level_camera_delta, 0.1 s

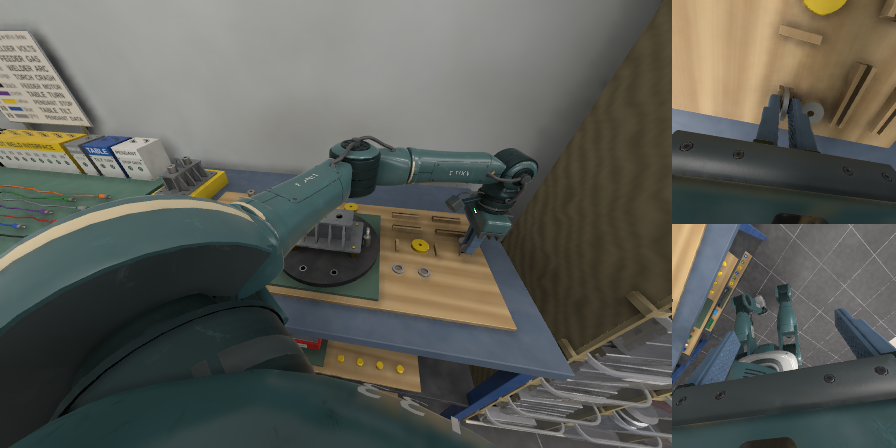R 325 98 -42, 0 100 0, 66 0 -76, 110. L 329 400 390, -1 100 0, 16 0 99, 12. Base. Head 49 40. Camera 441, 0 64 77, 100 0 0

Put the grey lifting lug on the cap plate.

R500499500 L500503500 B500500500
